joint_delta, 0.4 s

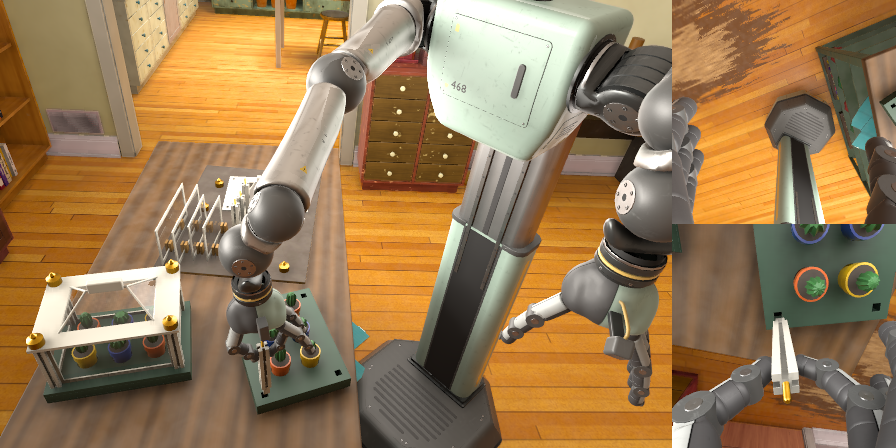R joints 87 -15 -131 28 -67 37 -19, 650 4 163, -6 3 -100, -94 35 7, 10, tips 0 -14 143, 23 79 145, 0 13 146, -23 78 145. L joints 144 61 -139 116 -80 21 -110, 448 383 377, -1 0 -100, 40 -92 0, 126, tips 0 76 145, 23 -74 147, 0 -74 147, -23 -74 147. Torso joints 924. Base. Camera 931 440 847, -56 -56 -61, -74 67 6

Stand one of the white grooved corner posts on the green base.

R500504508507499487501490t500533479i500499500m500452462r500500500 B500500500
